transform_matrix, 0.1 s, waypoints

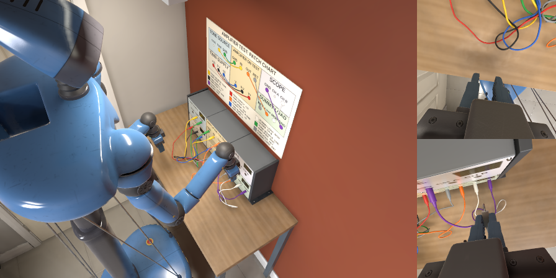R 507 -128 212, 22 -1 -98, -3 -100 0, 11. L 314 260 152, 14 0 -99, 0 -100 0, 27. Base. Camera 20 -718 1318, 35 57 -74, 85 -52 0
right matrix: 0.975 -0.032 0.218 0.507 -0.031 -0.999 -0.008 -0.128 0.218 0.002 -0.976 0.212; gripper: 0.011
left matrix: 0.990 -0.001 0.139 0.314 -0.001 -1.000 0.000 0.260 0.139 0.000 -0.990 0.152; gripper: 0.027
base: 0.000 0.000 0.000

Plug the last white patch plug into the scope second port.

right matrix: 0.976 0.002 0.219 0.535 0.002 -1.000 0.000 -0.126 0.219 0.001 -0.976 0.183; gripper: 0.000
left matrix: 0.990 0.001 0.141 0.314 0.001 -1.000 -0.001 0.260 0.141 0.001 -0.990 0.152
